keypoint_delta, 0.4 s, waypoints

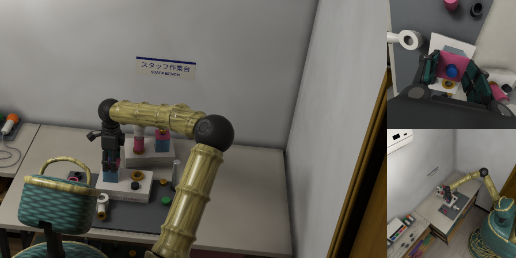R -204 1345 1606, 0 100 0, 7 0 100, 57. Camera 1481, 4 59 81, 100 -7 0

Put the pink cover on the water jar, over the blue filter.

R500500500499500488502499514
